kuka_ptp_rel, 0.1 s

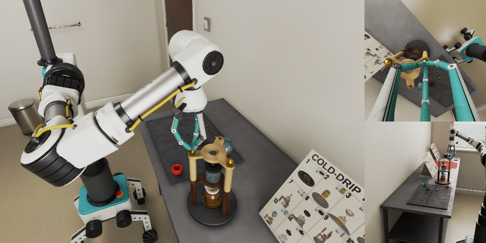R joints 161 87 -131 94 -86 114 81, 403 -521 1061, 0 0 -100, -27 96 0, 0, tips 0 -4 199, 5 4 200, -5 4 199. Torso joints 288. Base. Camera 230 -982 1497, 25 78 -57, 94 -34 -5

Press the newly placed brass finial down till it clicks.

PTP_REL {A1 -0.24, A2 0.09, A3 -0.04, A4 -0.09, A5 -0.13, A6 -0.26, A7 -0.18}
GRIP(0.4)
